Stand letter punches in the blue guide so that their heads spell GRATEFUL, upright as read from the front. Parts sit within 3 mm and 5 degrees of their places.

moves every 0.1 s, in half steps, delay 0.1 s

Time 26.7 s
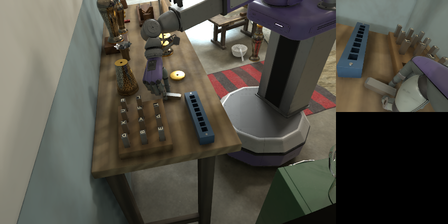C544 R487637419529595491470500405005t515532622i515568623m506536587r492532578l482532570e499587464

Rt502520494i502485497m500498496l502499496
Rt502514495m500498496r500499496
Ri502487497m500498496r500499496l502499496
Ri502486496m500498496r500499496l501499496
Rt501513495i502486497m500499496r500499496l501499496
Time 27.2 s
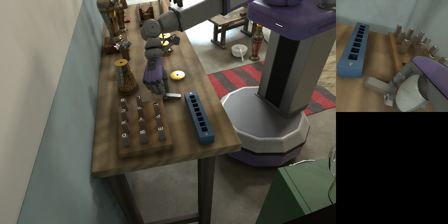C544 R487637419529595491470500405000t515539621i516565622m507534581r492530573l484531564e499587464

Ri502487497m500499496r500499496l501499496
Rm500499496r500499496
Rm500499496r500499496l500500498
Rt501512495i501489497m500499496r500499496
R501492502t501509496i501492498m500499496r500499496l500501499
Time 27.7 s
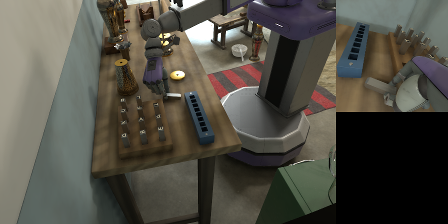C544 R487637419529595491470500405000t515539621i516565622m507532575r492528568l483530559e499587464

R501482502t501508498i501494499m500499496r500500496l500501499
R500468503t501506498i501495499m500500497
R500456503t501505498l500501499
R501448502t501504498i500495499m500501499l501501500
R501446502t501504499m500501500r500501498l501500501
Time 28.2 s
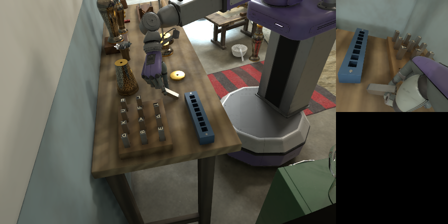C544 R487628419529595491470500405000t515539621i516566622m507532571r492528565l483531557e499580464

R500446503499500498500t501504499m500501501l501500502
R500446503497500497500i501496500m500500502r499501500l500500503
R500448503498500494500m500500502
R500448503499500493500m500500502r499500500
R500450503499500493500t501505499i501494499l501500502
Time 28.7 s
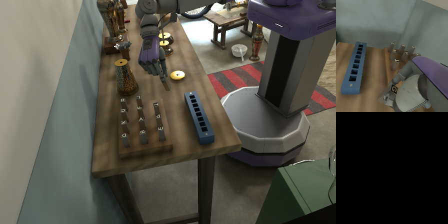C544 R487614419533594490470500405000t515538621i516566623m507533573r492529566l483531559e498569464

R500452503498500494500t501506499i500494499m500500502r500501500l501500502
R500464503l501500502
R501476502497500497500t501507498i500495499
R501488502t501506498r500500499
hold
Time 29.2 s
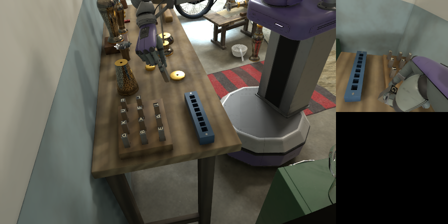C544 R487606419536593488470500405000t515538622i515566623m507533575r492530567l483531560e496563465

hold
R506494492501496502500t501508497i501492499m500500501r500499500l501500502
R514492480501494504500t502514494i502486497r500500499
R527492458502488509500t502519491i503480495m500500498r500500497l501500500
R540492439503484510500m500500497l501500498
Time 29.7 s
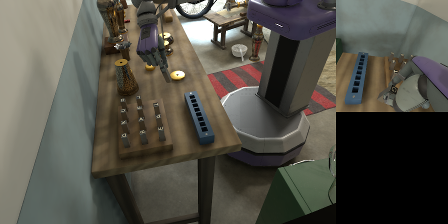C544 R490606414533594491475500403000t515539622i515565623m507533575r492530568l483531560e499562459

R551492422503480513500t502519492i503480495m500500496r499500496
R558494414502476517500r499499496l500500498
R561496408502474517500m500500498
R563496407500476516500t503521490i503482495
R561496408499476517500
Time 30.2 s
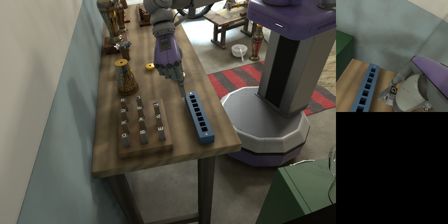C544 R505605390520598500496501400000t515538622i516563622m507533571r492529564l482531557e511559435

R559496412499476517500
R551496425499478514500
R540496442496484511500
R528496462497490508500
R517498480498494504500
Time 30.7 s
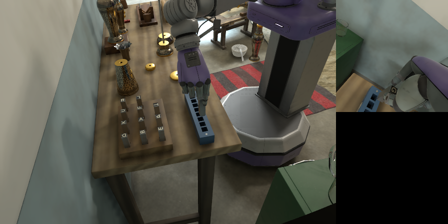C544 R516605371507600502514501401000t515538622i516563622m507533571r492529564l482531557e521558417

R506504495
R501512502
R500526503
R500538503
R501534502
